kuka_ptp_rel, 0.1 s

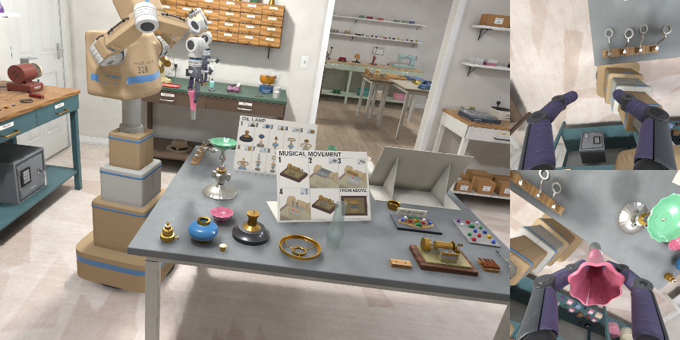R joints 129 17 -123 89 -71 36 -154, 426 -210 392, 1 -1 -100, 67 -74 1, 22, tips 0 -19 145, 0 20 146. L joints 143 42 -121 130 -72 32 -93, 300 287 392, 0 1 -100, 9 -100 -1, 52, tips 0 35 145, 0 -34 146. Torso joints 588. Base. Camera 1043 -1895 766, -16 92 -36, 97 21 10

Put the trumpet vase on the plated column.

R: PTP_REL {A1 0.02, A2 0.04, A3 0.02, A4 0.07, A5 0.00, A6 -0.02, A7 0.03}
R: GRIP(7.2)
L: PTP_REL {A1 0.02, A2 0.00, A3 0.03, A4 0.05, A5 0.00, A6 0.01, A7 0.05}
L: GRIP(51.3)
SET_base({forward 17.9, left -22.0, turn_left 0.40})
